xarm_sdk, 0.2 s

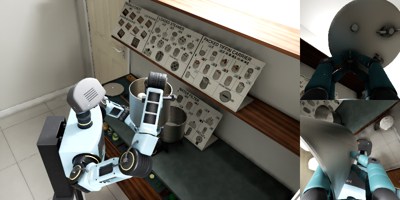R 364 -7 605, 0 29 -96, 1 -96 -29, 0, tips 18 -7 129, 19 7 131, -19 8 131, -19 -5 130. L 397 126 473, -1 2 100, -5 -100 2, 0, tips 19 7 130, 19 -7 131, -19 -7 130, -19 7 130. Base. Camera 260 -808 1317, 9 78 -62, 100 -7 5
right.set_servo_cartesian([364.4, -6.8, 605.4, -163.3, -0.1, 0.4])
right.set_gripper_position(0)
right.move_thumb(18.1, -6.7, 129.4)
right.move_index(18.6, 6.8, 130.6)
right.move_middle(-18.6, 8.0, 130.6)
right.move_ring(-18.6, -5.1, 130.3)
left.set_servo_cartesian([397.0, 125.6, 472.8, 0.9, 0.5, 177.0])
left.set_gripper_position(0)
left.move_thumb(18.5, 7.5, 130.4)
left.move_index(18.6, -6.9, 130.6)
left.move_middle(-18.6, -6.9, 130.1)
left.move_ring(-18.6, 7.3, 130.4)
base.move(0.0, 0.0, 0.0)

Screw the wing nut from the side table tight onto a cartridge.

right.set_servo_cartesian([363.8, -8.1, 612.4, -160.4, -0.3, 0.3])
right.move_thumb(18.3, 18.3, 112.4)
right.move_index(18.6, -34.0, 95.5)
right.move_middle(-18.6, -32.9, 96.6)
right.move_ring(-18.6, 32.9, 97.1)
left.set_servo_cartesian([396.6, 126.1, 470.3, 0.8, -0.1, 211.2])
left.set_gripper_position(1)
left.move_thumb(18.6, -6.3, 123.3)
left.move_index(18.6, 14.2, 118.5)
left.move_middle(-18.6, 14.8, 117.2)
left.move_ring(-18.6, -13.9, 118.1)
base.move(-0.1, 0.1, 0.0)
